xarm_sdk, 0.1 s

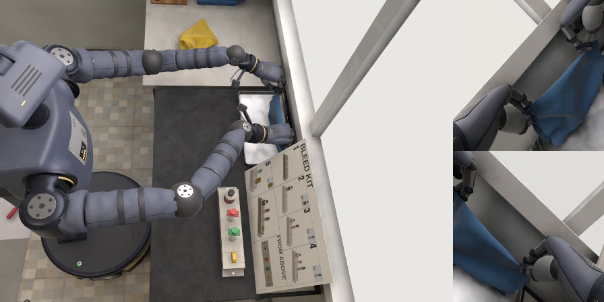R 790 7 925, 48 -4 -88, 88 5 48, 0, tips 17 37 127, 25 48 125, 7 46 125, -10 43 56, -22 42 51. L 812 227 929, 50 -7 -86, -77 43 -48, 0, tips 20 -42 123, 23 -56 126, 5 -42 119, -11 -43 56, -22 -41 51. Base. Camera 369 -517 1995, 17 42 -89, 98 -16 11
right.set_servo_cartesian([790.5, 7.3, 925.4, 151.3, 3.5, 91.5])
right.set_gripper_position(0)
right.move_thumb(17.2, 36.7, 126.6)
right.move_index(24.5, 47.8, 124.9)
right.move_middle(7.3, 45.7, 125.0)
right.move_ring(-10.0, 43.2, 55.7)
right.move_little(-21.9, 41.9, 50.5)
left.set_servo_cartesian([811.8, 227.4, 929.5, -151.2, 9.4, -114.3])
left.set_gripper_position(0)
left.move_thumb(20.0, -41.7, 122.9)
left.move_index(23.3, -55.7, 125.6)
left.move_middle(5.3, -41.6, 119.3)
left.move_ring(-10.5, -43.2, 56.2)
left.move_little(-21.9, -41.5, 51.1)
base.move(0.0, 0.0, 0.0)

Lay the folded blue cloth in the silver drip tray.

right.set_servo_cartesian([759.3, 11.1, 899.4, 158.9, 2.4, 91.9])
right.set_gripper_position(1)
right.move_thumb(16.8, 61.9, 117.5)
right.move_index(21.4, 41.0, 122.0)
right.move_middle(5.3, 38.6, 120.3)
right.move_ring(-10.1, 43.4, 55.6)
right.move_little(-21.3, 41.2, 51.0)
left.set_servo_cartesian([782.6, 230.9, 901.2, -159.6, 6.7, -115.5])
left.set_gripper_position(1)
left.move_thumb(16.7, -54.1, 117.8)
left.move_index(21.4, -45.7, 121.8)
left.move_middle(5.3, -47.3, 121.5)
left.move_ring(-10.7, -43.4, 56.0)
left.move_little(-21.4, -41.1, 51.6)
base.move(1.4, 0.0, -0.1)
